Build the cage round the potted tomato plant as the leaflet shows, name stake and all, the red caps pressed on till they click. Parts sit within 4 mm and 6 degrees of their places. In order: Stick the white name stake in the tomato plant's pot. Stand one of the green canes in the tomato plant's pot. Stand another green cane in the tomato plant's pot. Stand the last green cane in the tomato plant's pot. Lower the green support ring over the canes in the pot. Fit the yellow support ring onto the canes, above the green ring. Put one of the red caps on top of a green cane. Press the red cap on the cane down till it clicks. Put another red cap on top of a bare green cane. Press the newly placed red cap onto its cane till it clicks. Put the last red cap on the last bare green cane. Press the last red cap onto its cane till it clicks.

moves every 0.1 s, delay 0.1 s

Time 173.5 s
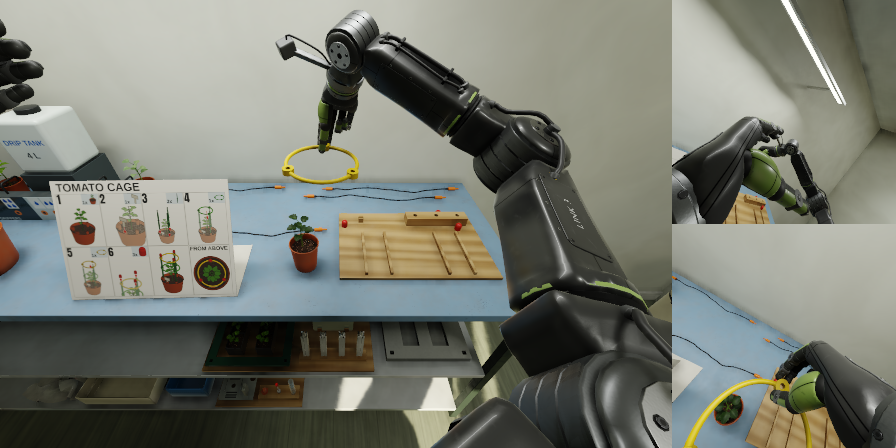C540 R494563395481598492500508600014t517530626i522559625m505560625r490540566l478539560e564543337 L439511300598493519520534408096t515512623i521394624m504394625r487393622l472396602e400597247 E470540

B529542500
B532546500
B534549500
B536552500
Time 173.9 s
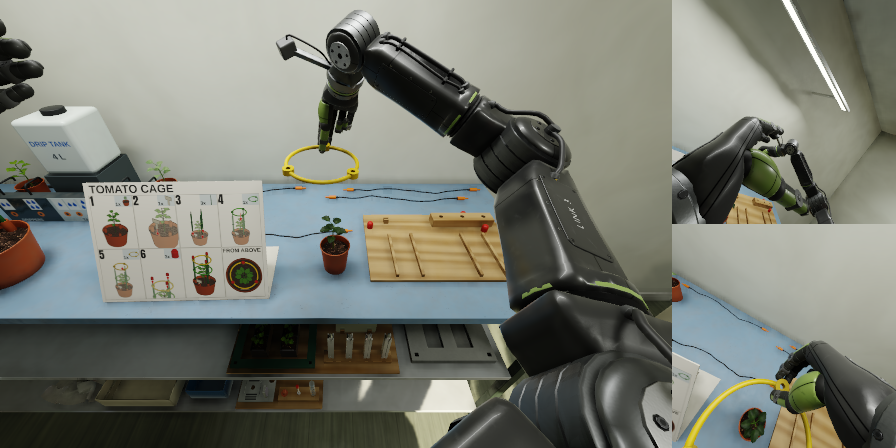C540 R495563395481598492500508600014t517530626i522559625m505560625r490540566l478539560e564543337 L439511300598493519520534408096t515512623i521394624m504394625r487393622l472396602e400597247 E470540

B537554500
B539556500
B540558500
B541559500
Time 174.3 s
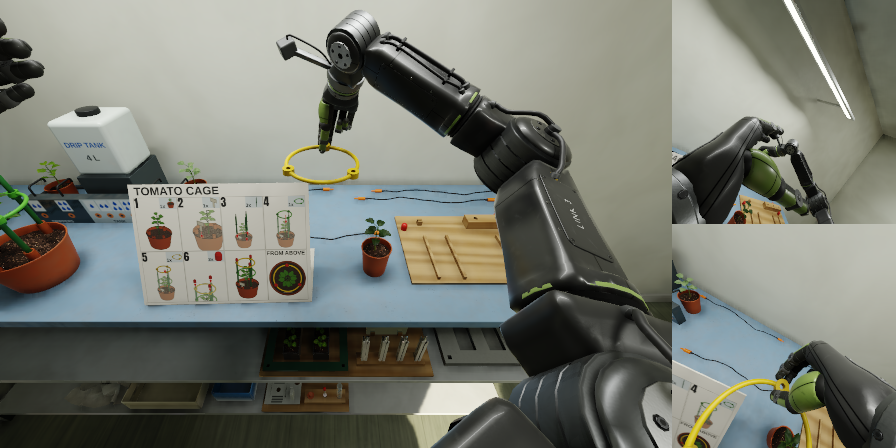C540 R495563395481598492500508600014t517530626i522559625m505560625r490540566l478539560e564543337 L439511300598493519520534408096t515512623i521394624m504394625r487393622l472396602e400597247 E470540

B542560500
B542561500
B542561500
B542561500
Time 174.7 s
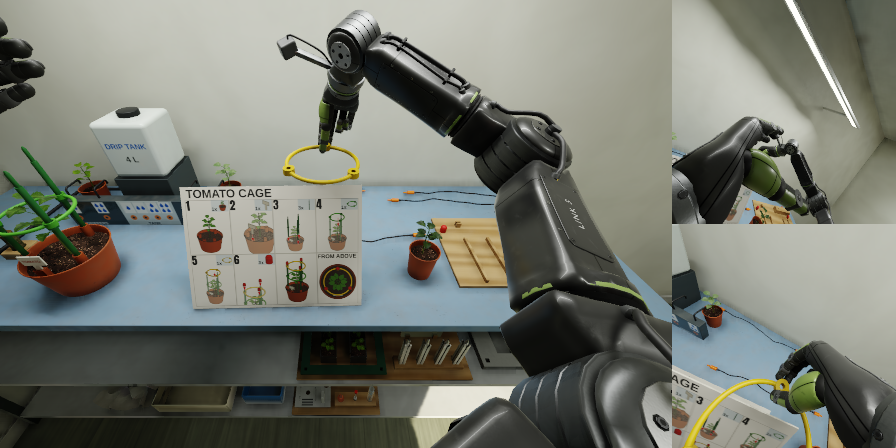C540 R495563395481598492500508600014t517530626i522559625m505560625r490540566l478539560e565543336 L439511300598493519520534408096t515512623i521394624m504394625r487393622l472396602e400597247 E470540

B542561501
B542560501
B541558500
B539557500
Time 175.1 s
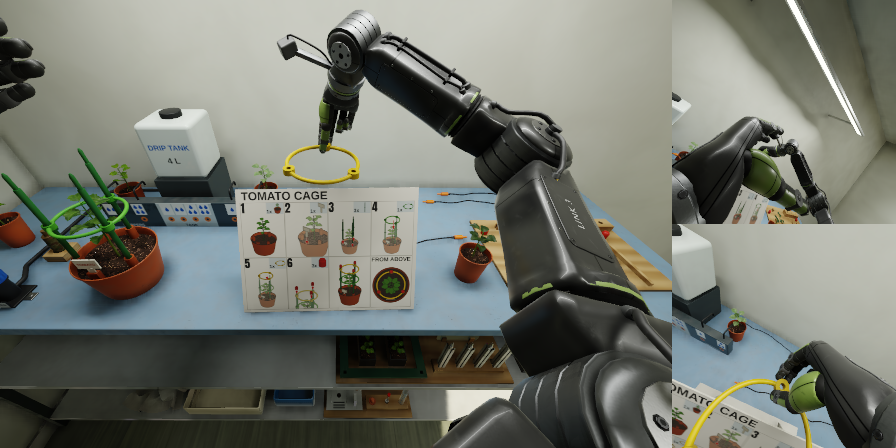C540 R495563395481598492500508600014t517530626i522559625m505560625r490540566l478539560e565543337 L439511300598493519520534408096t515512623i521394624m504394625r487393622l472396602e401597248 E470540

B538556500
B537553500
B535550500
B533547500
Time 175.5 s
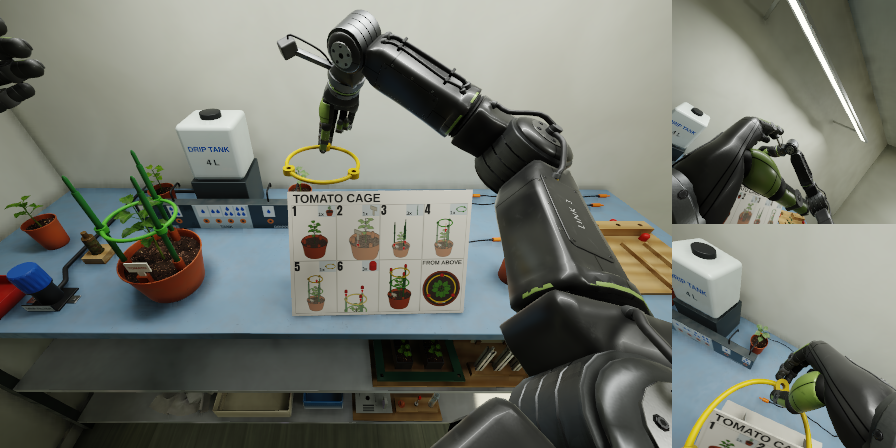C540 R495563395481598492500508600014t517530626i522559625m505560625r490540566l478539560e565543337 L439511300598493519520534408096t515512623i521394624m504394625r487393622l472396602e401597248 E470540

B531544500
B529541500
L501499499 B525537500
B523534500
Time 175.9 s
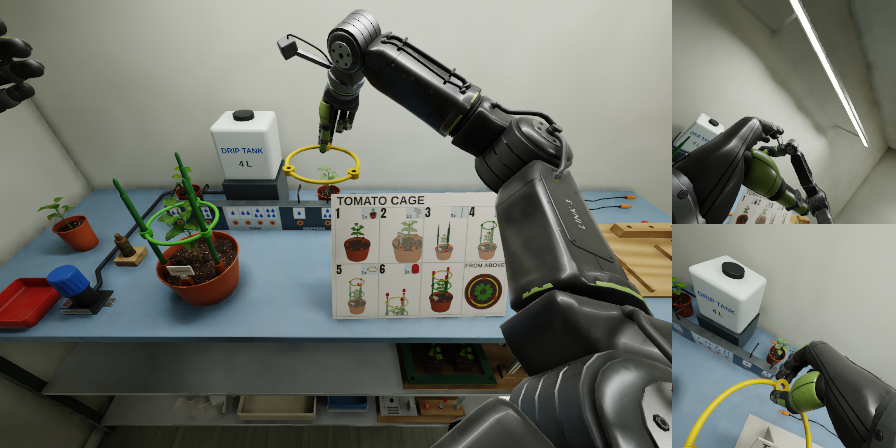C540 R495563395481598492500508600014t517530626i522559625m505560625r490540566l478539560e566543336 L439511300598493519520534408096t515512623i521394624m504394625r487393622l472396602e401597247 E470540

B520530500
B517525500
B514520500
B511516500
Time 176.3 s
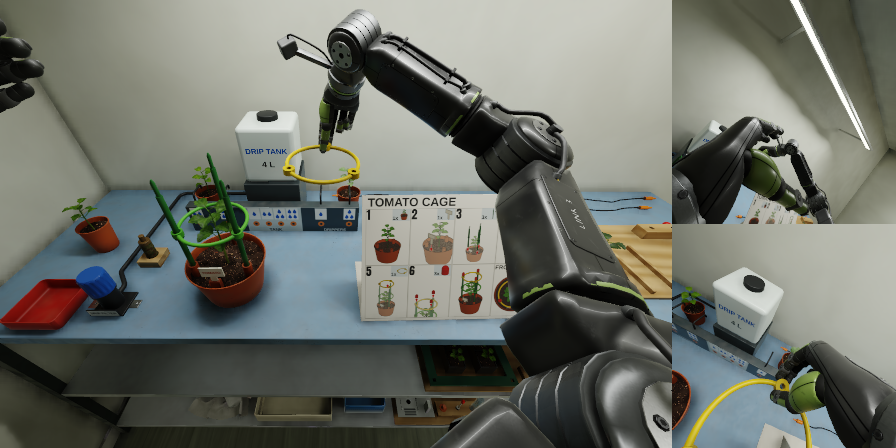C540 R495563395481598492500508600014t517530626i522559625m505560625r490540566l478539560e566543336 L439511300598493519520534408096t515512623i521394624m504394625r487393622l472396602e401597247 E470540

B508511500
B505506500
hold
hold
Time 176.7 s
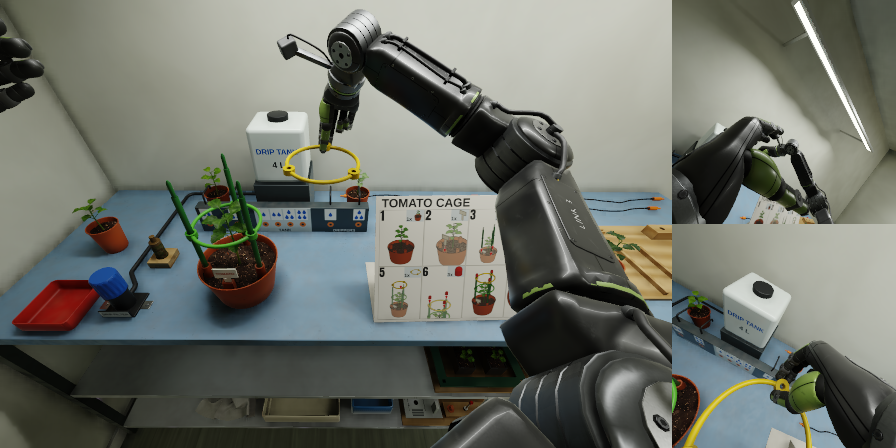C540 R495563395481598492500508600014t517530626i522559625m505560625r490540566l478539560e566543336 L439511300598493519520534408096t515512623i521394624m504394625r487393622l472396602e401597247 E470540

hold
hold
hold
hold
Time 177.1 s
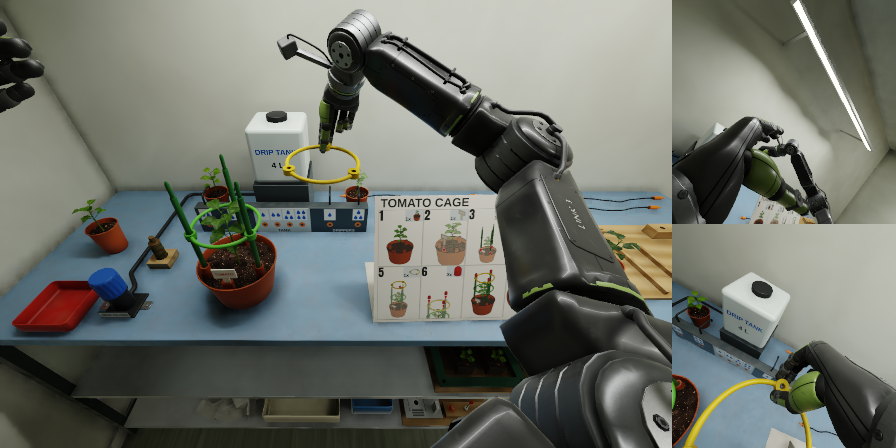C540 R495563395481598492500508600014t517530626i522559625m505560625r490540566l478539560e565543336 L439510300598493519520534408096t515512623i521394624m504394625r487393622l472396602e400597247 E470540

hold
hold
hold
R494497499
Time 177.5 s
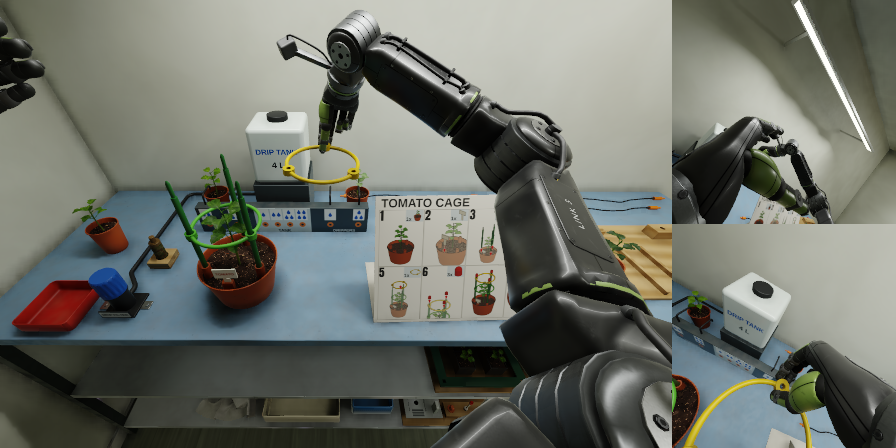C540 R495563395481598492500508600014t517530626i522559625m505560625r490540566l478539560e565543336 L439511300598493519520534408096t515512623i521394624m504394625r487393622l472396602e400597247 E470540

R485494499
R475490498500499499500
R467485496499498499500
R463481492
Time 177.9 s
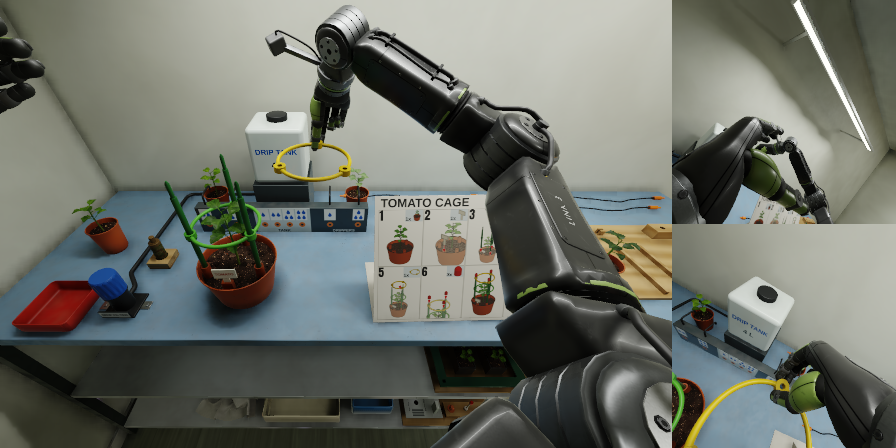C540 R489561395481598491499509600014t517530626i522559625m505560625r490540566l478539560e559541337 L439511300598493519520534408096t515512623i521394624m504394625r487393622l472396602e400597247 E470540

R463478488500499499500
R463480485500499499500
R461483483500498499500
R459490483499498499500e462487492
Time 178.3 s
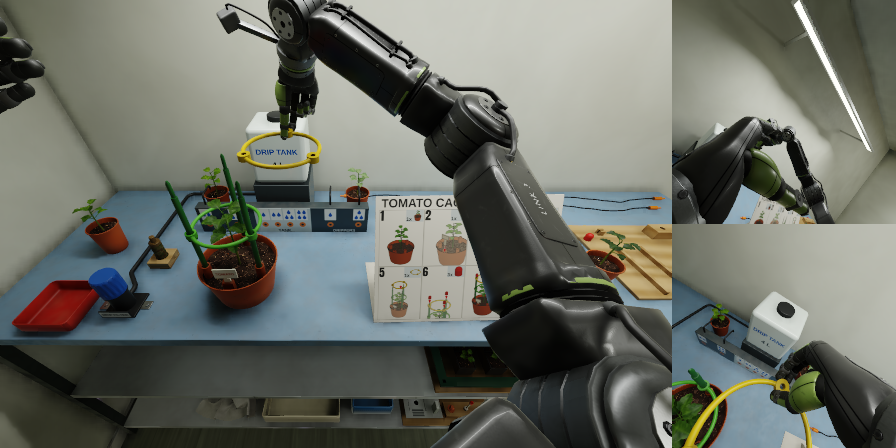C540 R473553391483598490497510599014t517530626i522559625m505560625r490540566l478539560e544536337 L439511300598493519520534408096t515512623i521394624m504394625r487393622l472396602e401597247 E470540

R456497484
R454504486500499500500
R455509488
R463510491500499500500
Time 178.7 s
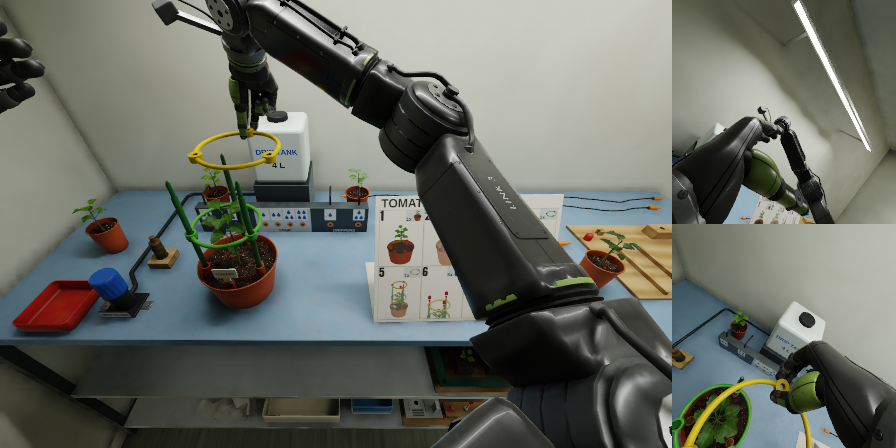C540 R454552385484598488495511599014t517530626i522559625m505560625r490540566l478539560e527532333 L439511300598493519520534408096t515512623i521394624m504394625r487393622l472396602e401597248 E470540

R473509493 L501499499
R485505495500500500500
R495501498
hold
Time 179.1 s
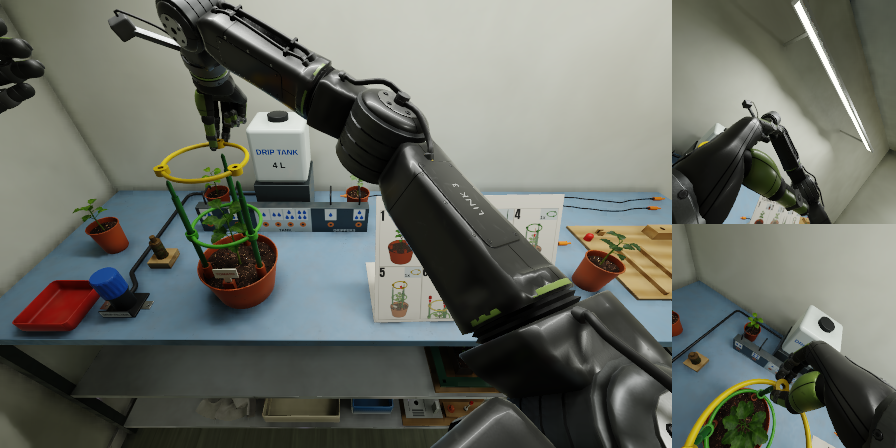C540 R442556382485598488494511599014t517530626i522559625m505560625r490540566l478539560e515532329 L439511300598493519520534408096t515512623i521394624m504394625r487393622l472396602e401597248 E470540

hold
R502499499
hold
hold
hold
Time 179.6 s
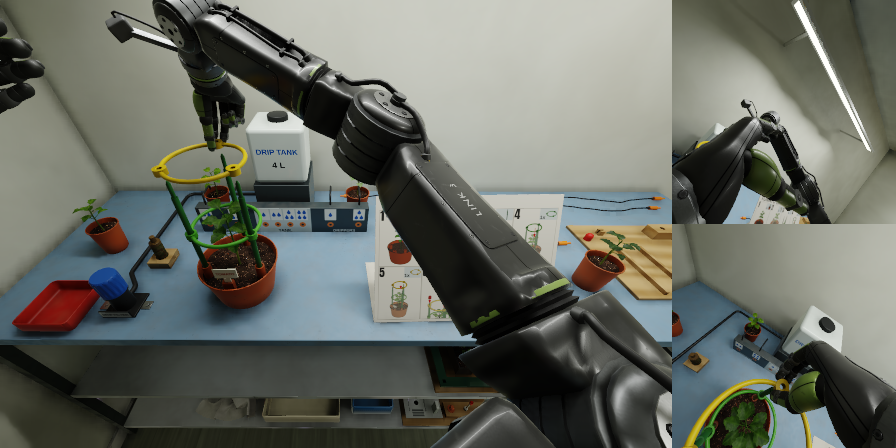C540 R441556382485598488494511599014t517530626i522559625m505560625r490540566l478539560e514532329 L439511300598493519520534408096t515512623i521394624m504394625r487393622l472396602e401597247 E470540

R503499499
hold
R503499499
hold
hold
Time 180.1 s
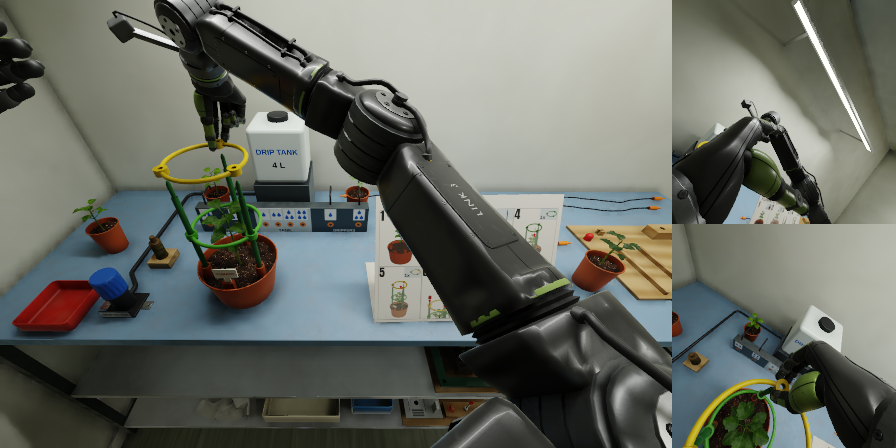C540 R442556382485598488494511599014t517530626i522559625m505560625r490540566l478539560e515533329 L439511300598493519520534408096t515512623i521394624m504394625r487393622l472396602e401597247 E470540

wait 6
R501501500
R501504501500501500500
R501509501
R501511501499501500500
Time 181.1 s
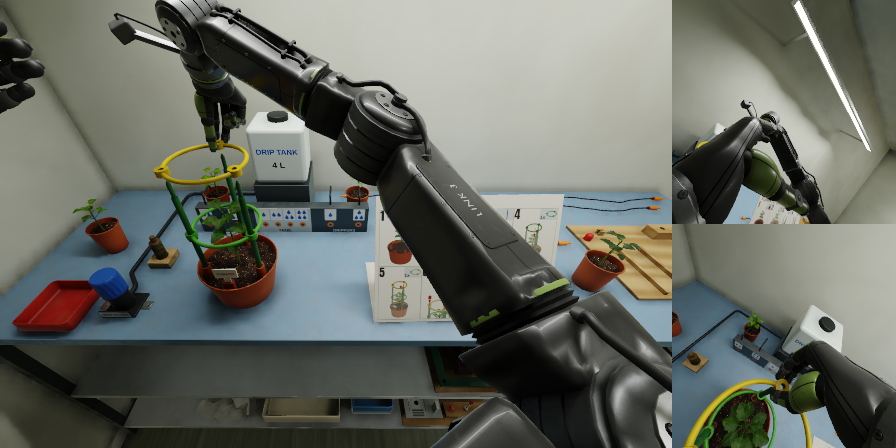C540 R441557383485598488495511599014t517530626i522559625m505560625r490540566l478539560e514533329 L439511300598493519520534408096t515512623i521394624m504394625r487393622l472396602e401597248 E470540

R502512500
R502512499
R502512499
R501513499
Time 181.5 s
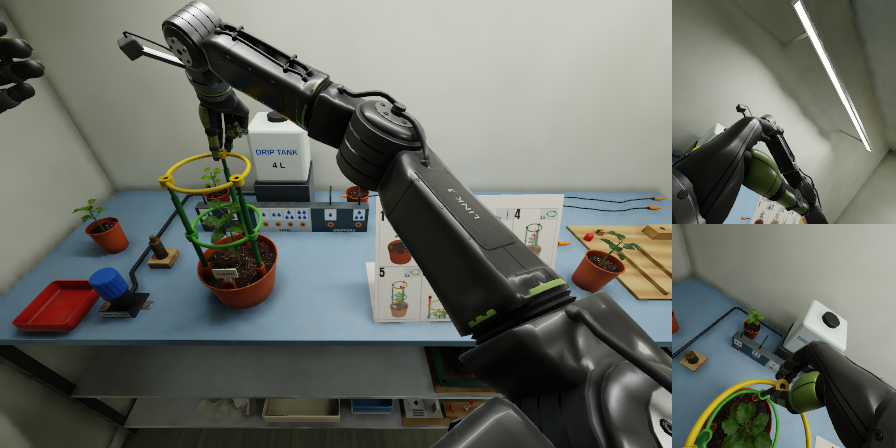C540 R442562383485598488496512599014t517530626i522559625m505560625r490540566l478539560e516536330 L439511300598493519520534408096t515512623i521394624m504394625r487393622l472396602e401597247 E470540

R501512499
R502510499
R502506498
R501503499e501499499
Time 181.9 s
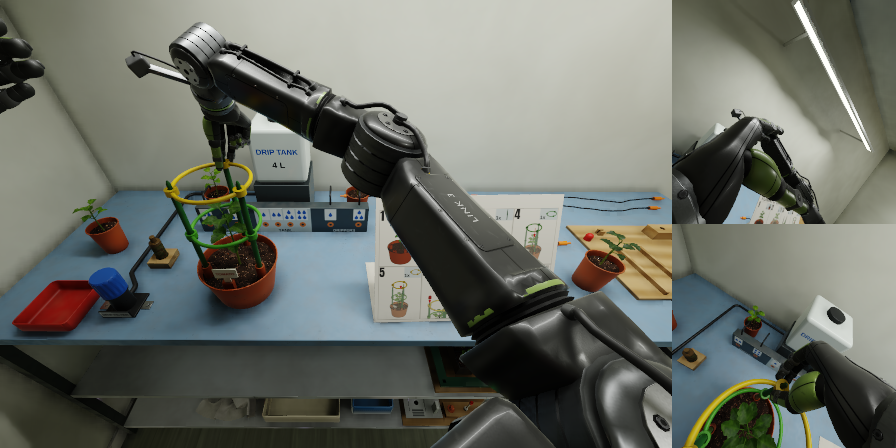C540 R441568383485598488496512599014t517530626i522559625m505560625r490540566l478539560e517540332 L439511300598493519520534408096t515512623i521394624m504394625r487393622l472396602e401597247 E470540

R501500499
hold
hold
hold
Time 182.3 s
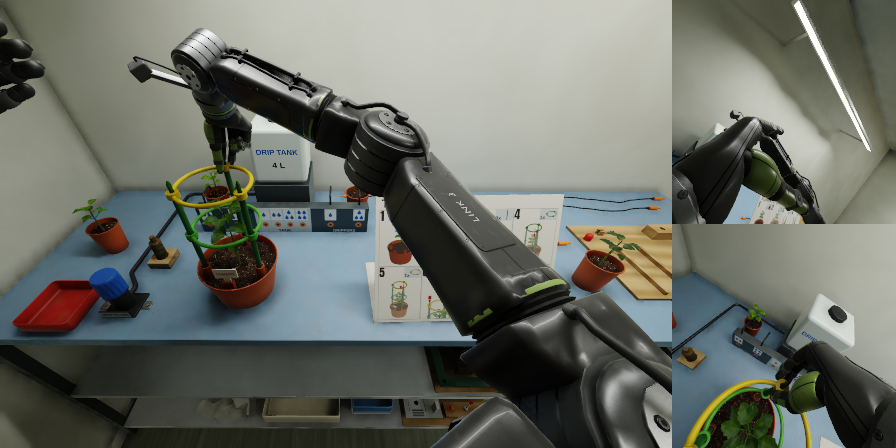C540 R441569383485598488496512599014t517530626i522559625m505560625r490540566l478539560e518539332 L439511300598493519520534408096t515512623i521394624m504394625r487393622l472396602e401597247 E470540

hold
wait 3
Rt496494499i500506500m500506500
Rt495483498i500508500m500509500
Rt496484497i499508499m501508498
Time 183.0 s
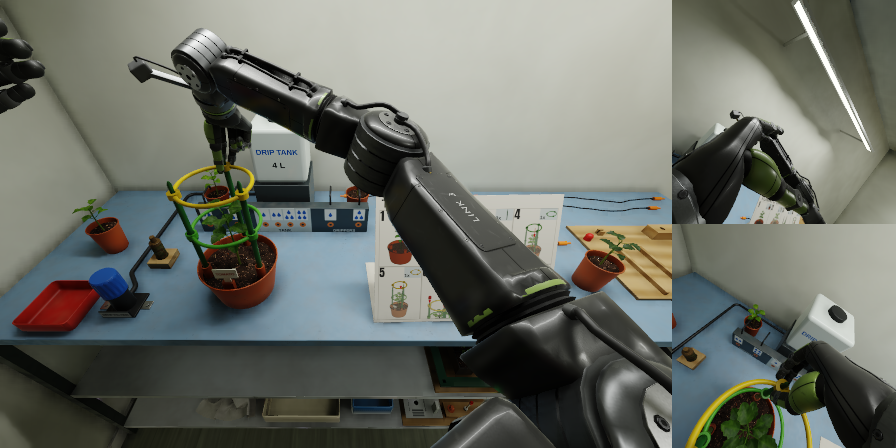C540 R441569383485598488496512599019t515528625i522561624m505563625r490540566l478539560e518539332 L439511300598493519520534408096t515512623i521394624m504394625r487393622l472396602e401597247 E470540

Rt498487498i500508500m500507500
Rt499503500i500503501m499501501
Rt500510501i500500501m499499501
Rt500511501m499497500
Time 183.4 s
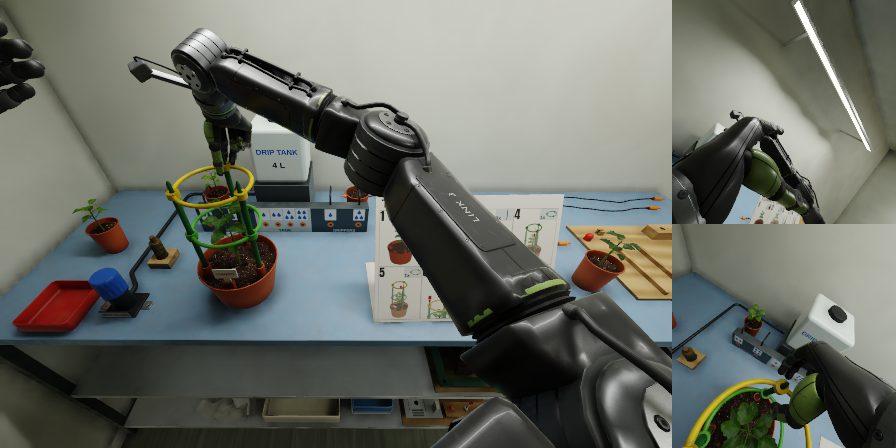C540 R441569383485598488496512599038t512517624i522570625m505570625r490540566l478539560e518539332 L439511300598493519520534408096t515512623i521394624m504394625r487393622l472396602e401597247 E470540

Rt500507500i500498500
Rt500504500
hold
hold
hold
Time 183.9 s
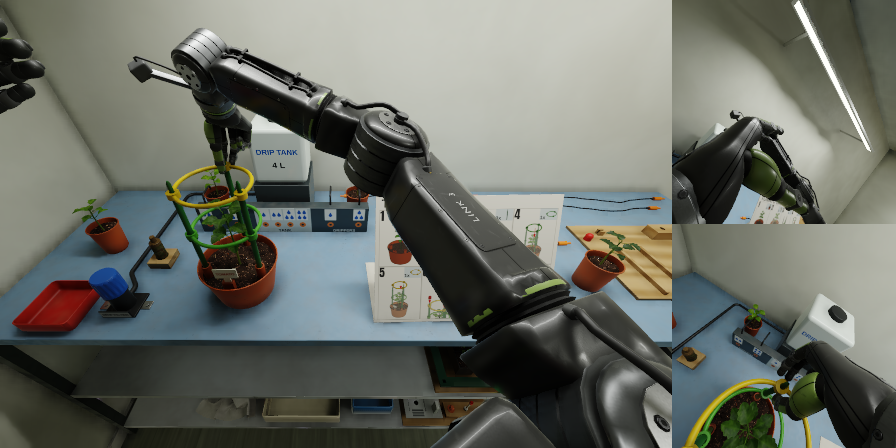C540 R441569383485598488496512599026t512526624i521567625m504568625r490540566l478539560e518539332 L439511300598493519520534408096t515512623i521394624m504394625r487393622l472396602e401597247 E470540

R501496499
R501491499
R502482497
R504475495
R509469489
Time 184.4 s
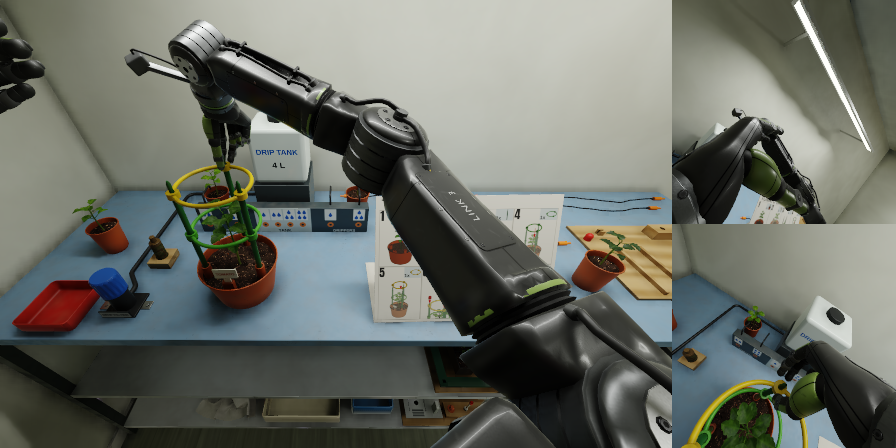C540 R442566383485598487496512599026t512527624i521567625m504568625r490540566l478539560e517537331 L439511300598493519520534408096t515512623i521394624m504394625r487393622l472396602e401597247 E470540

R515468484
R518473481
R518481481
R512488486500500500500
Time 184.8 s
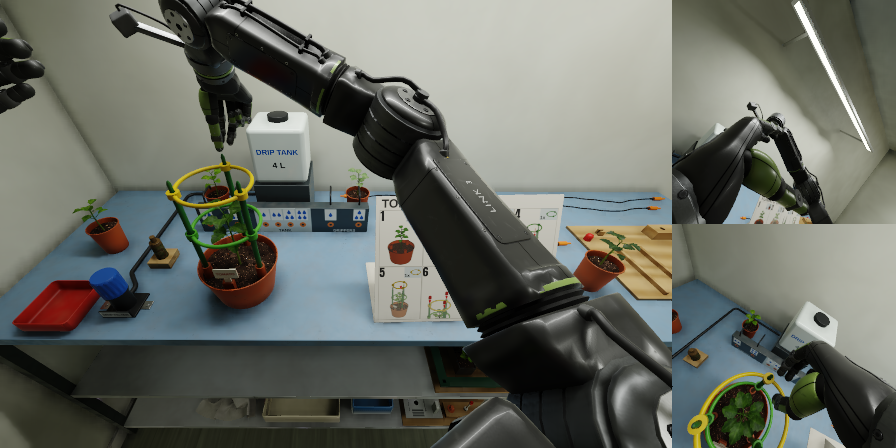C540 R446553377484598488496512599026t512527624i521567625m504568625r490540566l478539560e522532332 L439511300598493519520534408096t515512623i521394624m504394625r487393622l472396602e401597248 E470540

R506494493
R502498497
R501499498
hold
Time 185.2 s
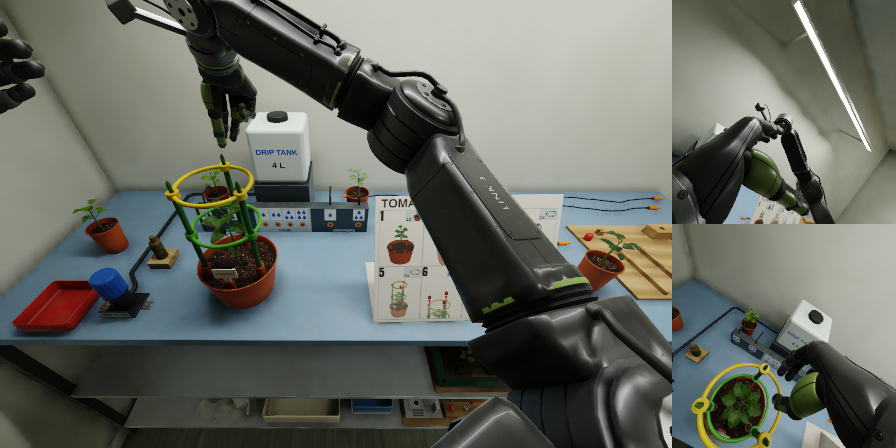C540 R449550374484598488496512599025t512527624i521567625m504568625r490540566l478539560e525531333 L439511300598493519520534408096t515512623i521394624m504394625r487393622l472396602e401597248 E470540

hold
hold
B498497500
B496491500
B493484500
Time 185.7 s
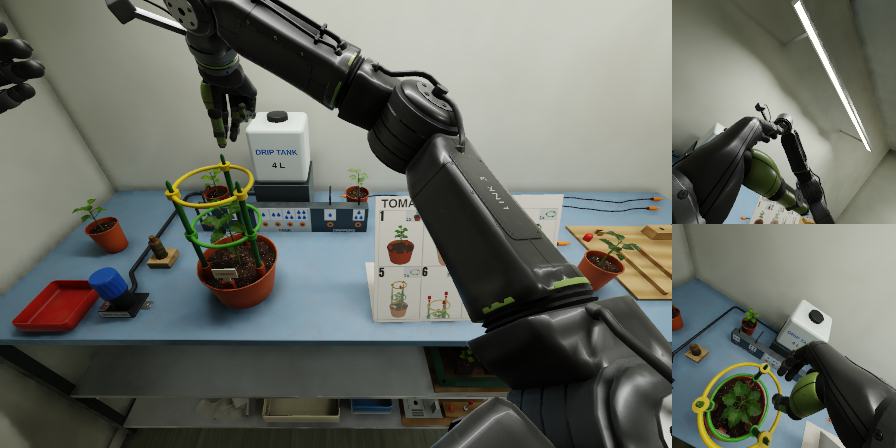C540 R450550374485598488496512599025t512527624i521567625m504568625r490540566l478539560e526531333 L439511300598492519520534408096t515512623i521394624m504394625r487393622l472396602e401597248 E470540

B490478500
B486472500
B484466500
B481461501
